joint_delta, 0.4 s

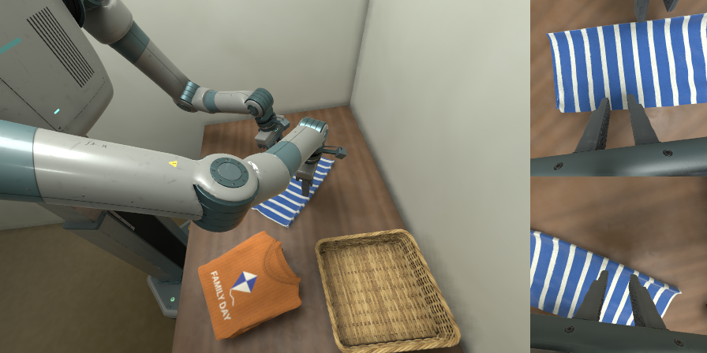R joints 62 -1 -98 58 -110 70 83, 603 75 74, -3 1 -100, -31 -95 0, 35. L joints 8 21 -25 107 20 -91 -1, 517 210 75, 23 -7 -97, -49 -87 -5, 29. Torso joints 932. Base. Camera 571 -399 764, -14 60 -79, 99 7 -12

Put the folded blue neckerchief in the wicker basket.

R493457519422506501574500 L478506501519528537477505 B500500500
